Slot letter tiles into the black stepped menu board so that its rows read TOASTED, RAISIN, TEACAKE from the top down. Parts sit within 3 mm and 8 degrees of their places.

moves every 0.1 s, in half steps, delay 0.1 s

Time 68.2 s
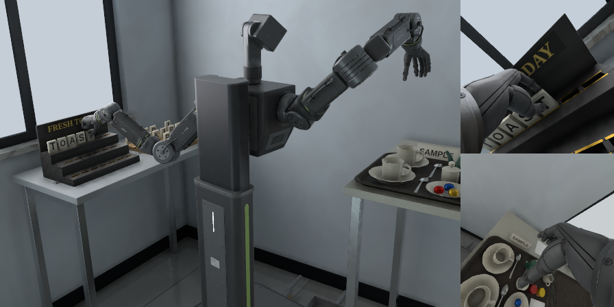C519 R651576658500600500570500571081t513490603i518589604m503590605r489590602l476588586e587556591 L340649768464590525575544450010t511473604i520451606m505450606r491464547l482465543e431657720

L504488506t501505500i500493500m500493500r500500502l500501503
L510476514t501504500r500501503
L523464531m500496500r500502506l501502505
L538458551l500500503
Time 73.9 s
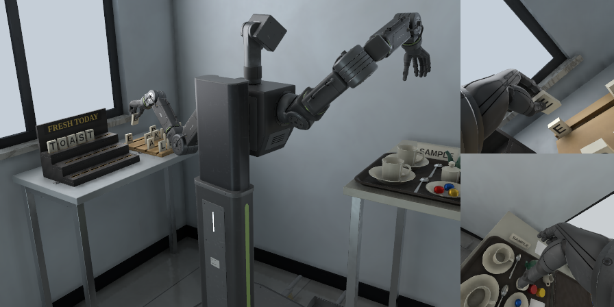C519 R651576659500600500570500571081t513490603i518589604m503590605r489590602l476588586e587556591 L379646829462588527571547448005t512472604i520454605m506454605r492466549l482467544e447660753

L448470368490496506500
L446472368490496506500
L440478370490496506500
L436486374490498506500
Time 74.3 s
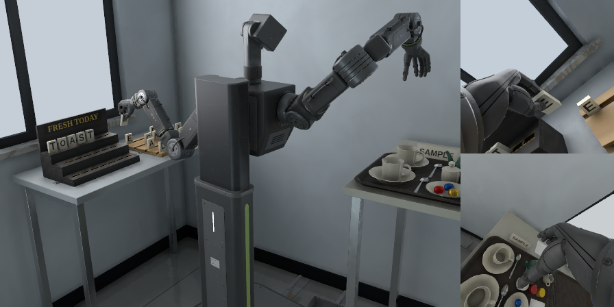C519 R651576659500600500570500571081t513490603i518589604m503590605r489590602l476588586e587556591 L370641806458588522571547447005t512472604i520454605m506454605r492466548l482466543e443662743

L428498378492498506500
L426508384
L429516398
L439518414
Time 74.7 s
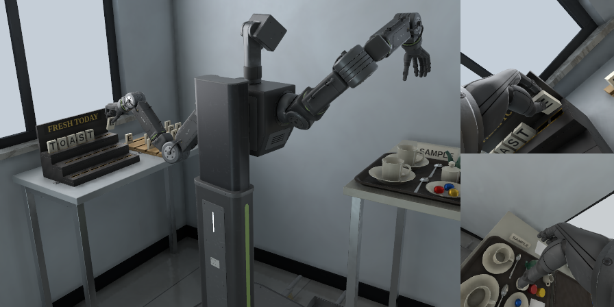C519 R651576658500600500570500571081t513490603i518589604m503590605r489590602l476588586e587556591 L359641787456588519570547446005t512472604i520454605m506454605r492466548l482466543e439662734

L454516438
L469512457
L481508477
hold
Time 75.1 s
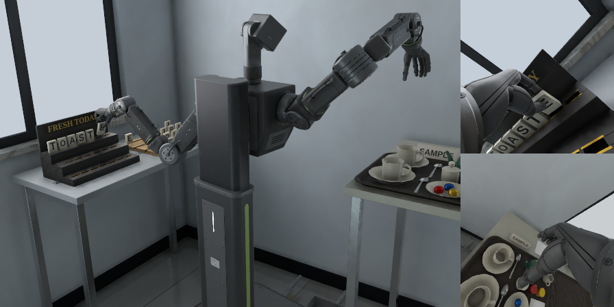C519 R651576658500600500570500571081t513490603i518589604m503590605r489590602l476588586e587556591 L351643777455588519570547446005t512472604i520454605m506454605r492466548l482466543e437661727

hold
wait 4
L502498502
hold
hold
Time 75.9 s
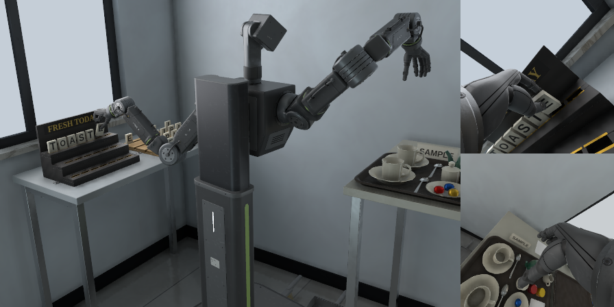C519 R651576658500600500570500571081t513490603i518589604m503590605r489590602l476588586e587556591 L351643776455588518570547446005t512472604i520454605m506454605r492466548l482466543e437661727

L502500502
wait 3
L490500506494494498500
L482502511490488498500
L484504511490490498500
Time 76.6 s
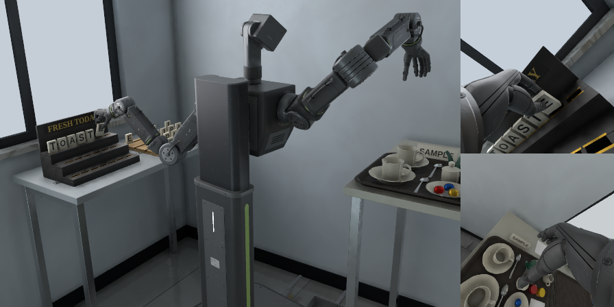C519 R651576658500600500570500571081t513490603i518589604m503590605r489590602l476588586e587556591 L350643776455588518570547446005t512472604i520454605m506454605r492466548l482466543e437661727

L496506508
L504510504
L510510502
L510512500
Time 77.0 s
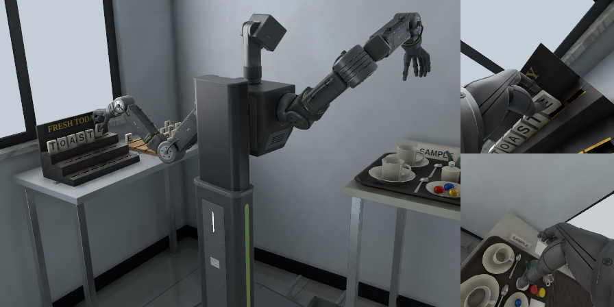C519 R651576659500600500570500571081t513490603i518589604m503590605r489590602l476588586e587556591 L349645778455589512573544447005t512472604i520454605m506454605r492466548l482466543e435660729

L508512500
L500512500506500496500
L492514500510502492500
L484516499516504489500
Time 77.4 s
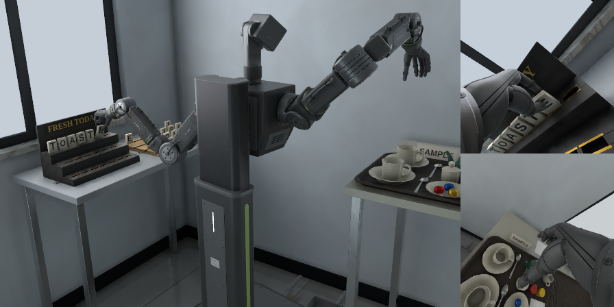C519 R651576658500600500570500571081t513490603i518589604m503590605r489590602l476588586e587556591 L350646778456589512573544448005t512472604i520454605m506454605r492466548l482466543e437661729

L482516499516506489500t503482493i498507497m499506497r500499499l500499499
L486514500512504492500
hold
hold
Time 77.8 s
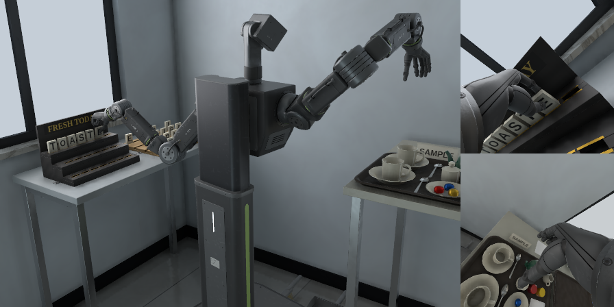C519 R651576658500600500570500571081t513490603i518589604m503590605r489590602l476588586e587556591 L348648777461590520574544449005t512471604i520453606m505452605r492465547l482465543e436661729

Lt503484495i498510497m499509496r500499500
hold
hold
Lt503488496i498507497m500507497
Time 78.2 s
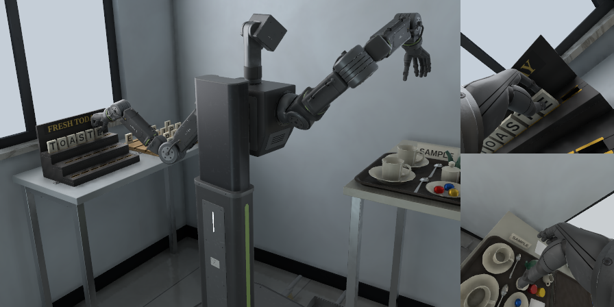C519 R651576658500600500570500571081t513490603i518589604m503590605r489590602l476588586e587556591 L348649778462590521575543449006t512471604i520453606m504452605r492464547l482465543e436661729

L498500500t501496499i499502499m500502499
Lt500500499i500499500m500499500
Lt500501500i500499500m500498500
Lt500502500i500498500m500498500
L500498502t500502500i500498500m500498500
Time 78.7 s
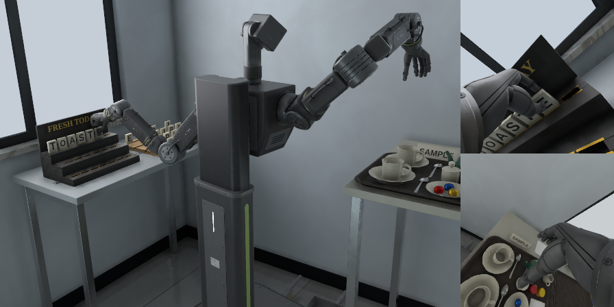C519 R651576658500600500570500571081t513490603i518589604m503590605r489590602l476588586e587556591 L347649778462590521575543449009t512473604i520451606m504450606r492464547l482465543e436660729

L504488506t500506500i500493500m500495500r500501501l500500501
L510478514t501505500i500492499m500495500r500500503
L523466531t501503500i500494499r500501503l500501503
L540460551m501498499r500502504l501503504
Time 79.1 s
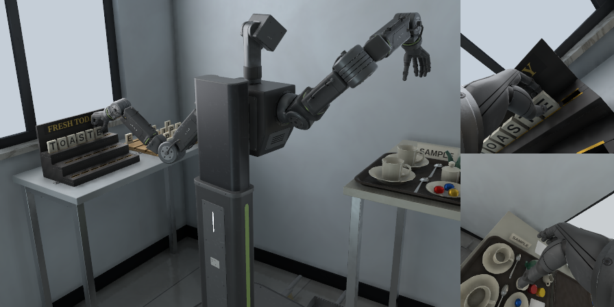C519 R651576658500600500570500571081t513490603i518589604m503590605r489590602l476588586e587556591 L348647779462590521575543449020t512478604i520445606m504445606r492464549l481465543e436660729

L558472574m501499500r500502505l501502505
L573492594i500501500
L580510605502502500500i500501500r500499503
L580520611r500500502l500500501
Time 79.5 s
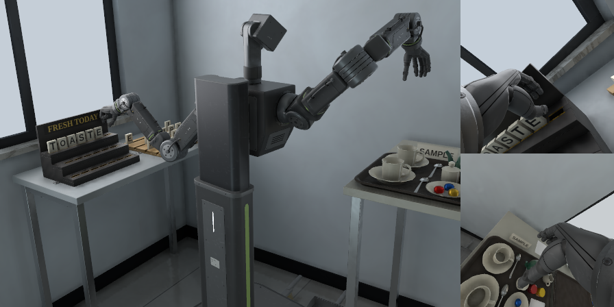C519 R651576658500600500570500571081t513490603i518589604m503590605r489590602l476588586e587556591 L357644790462590521575543450022t512478604i520444605m505444606r492466554l482468549e437660735

L578526617504504500500l500500501
L572530620504504500500
L568532624506506502500
L564534624506506502500e532500549
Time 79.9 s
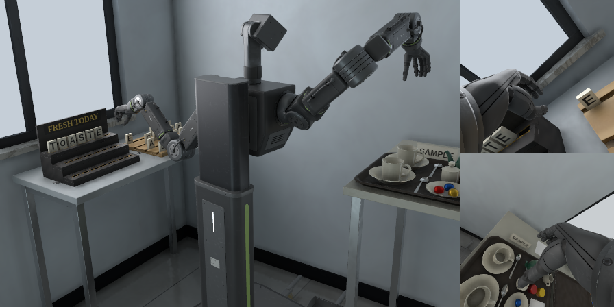C519 R651576659500600500570500571081t513490603i518589604m503590605r489590602l476588586e587556591 L368647807462590522574544449021t512478604i520444605m505444606r492466555l482468550e444663743

L562534626e530496551
L560534626506504500500
L558534626
L558534624
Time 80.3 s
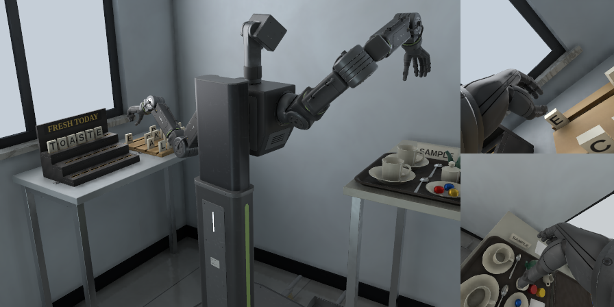C519 R651576659500600500570500571081t513490603i518589604m503590605r489590602l476588586e587556591 L379653829462589526573546449021t512478604i520444605m505444606r492467556l482468550e449662751

L560536622
L560536618502502502500
L556538604
L549534586
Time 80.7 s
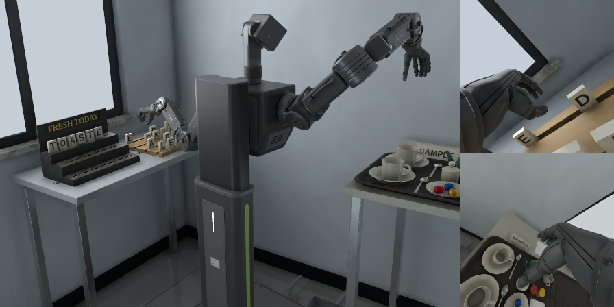C519 R651576659500600500570500571081t513490603i518589604m503590605r489590602l476588586e587556591 L388659849462588527572547449021t512478604i520444605m505444606r492467556l482468550e454659762

L538528561
L527520539
L515512522
hold
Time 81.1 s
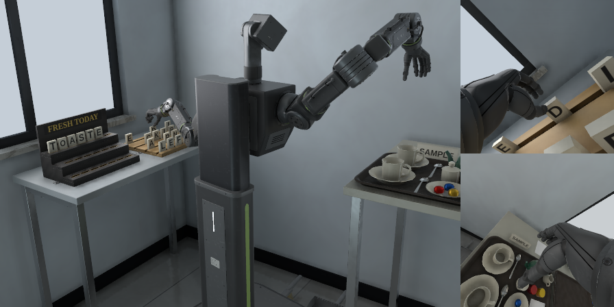C519 R651576659500600500570500571081t513490603i518589604m503590605r489590602l476588586e587556591 L394664859461588527572547449021t512478604i520444605m505444606r492467556l482468550e458656768

hold
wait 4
L498498496
hold
hold
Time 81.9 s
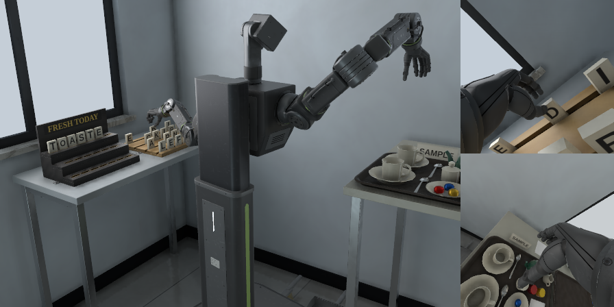C519 R651576659500600500570500571081t513490603i518589604m503590605r489590602l476588586e587556591 L395664860461588528572547449021t512478604i520444605m505444606r492467556l482468550e458655769

hold
hold
L500512498
L500524498t500498500i500502500m500504500
L500534498t500496500i500505500m500506500
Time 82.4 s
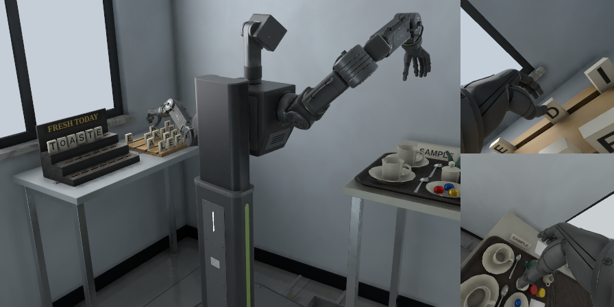C519 R651576659500600500570500571081t513490603i518589604m503590605r489590602l476588586e587556591 L395665860462588528572547449021t512478604i520444605m505444606r492467556l482468550e458656769

L500536498t500496500
L500528498t500496500i500505500m500506499
L500518498t500496500i500505500m500506499
Lt500496500i500505500m500506500
